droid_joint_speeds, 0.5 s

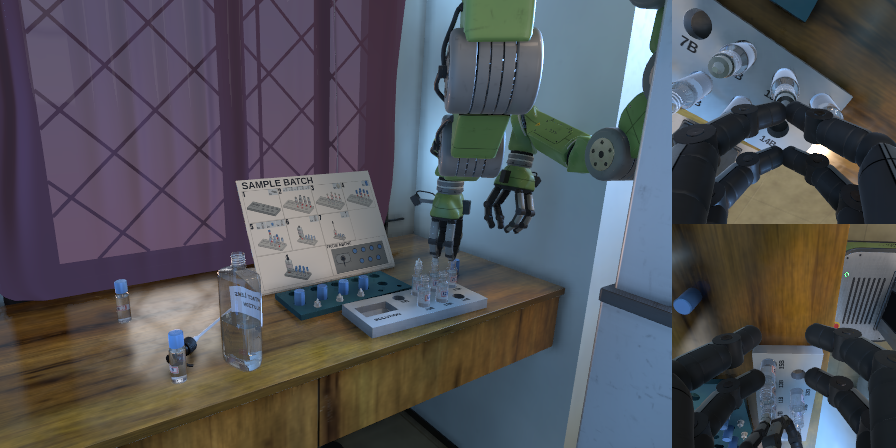R joints 18 -20 48 76 138 139 -71, 418 -260 920, -2 21 -98, -100 -5 1, 30, tips 18 -23 146, 18 23 146, -18 23 147, -18 -23 147. L joints -38 -3 45 50 143 112 -56, 424 -73 870, 1 1 -100, 53 -85 0, 0, tips 18 7 145, 18 -6 144, -18 -6 144, -18 5 144. Torso joints 830. Base. Camera -347 646 1206, 85 -47 -25, -48 -88 1

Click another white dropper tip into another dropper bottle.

[0.00, 0.01, 0.00, -0.01, 0.00, 0.00, 0.00, 0.77, 0.000, 0.000, 0.000, 0.000, 0.000, 0.000, 0.000, 0.000, 0.000, 0.000, 0.000, 0.000, 0.00, 0.02, -0.06, -0.02, 0.04, -0.07, 0.03, 1.00, 0.000, 0.010, 0.005, 0.000, -0.015, 0.009, 0.000, -0.013, 0.007, 0.000, 0.012, 0.007, -0.001, 0.000, 0.000, 0.000]
